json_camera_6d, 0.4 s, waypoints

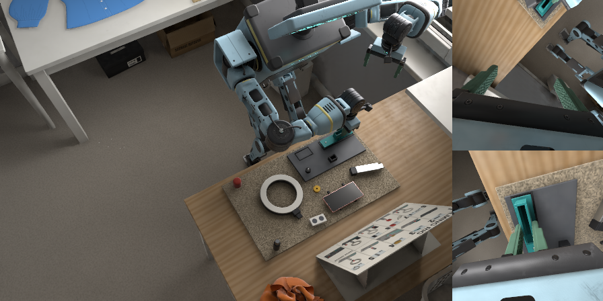R 478 -80 1694, 6 50 86, 47 75 -47, 18. L 596 -316 1576, 6 51 86, -85 -43 31, 110. Base. Camera 2267, -5 -51 -86
{"right": {"position": [0.478, -0.080, 1.694], "rotation": [0.880, -0.433, 0.195, 0.471, 0.747, -0.469], "gripper": 0.018}, "left": {"position": [0.596, -0.316, 1.576], "rotation": [-0.525, 0.746, -0.410, -0.849, -0.428, 0.309], "gripper": 0.110}, "base": [0.000, 0.000, 0.000]}

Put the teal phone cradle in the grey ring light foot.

{"right": {"position": [0.478, -0.075, 1.703], "rotation": [0.880, -0.433, 0.195, 0.471, 0.747, -0.469], "gripper": 0.000}, "left": {"position": [0.596, -0.316, 1.576], "rotation": [-0.525, 0.746, -0.410, -0.849, -0.428, 0.309], "gripper": 0.110}, "base": [0.000, 0.000, 0.000]}
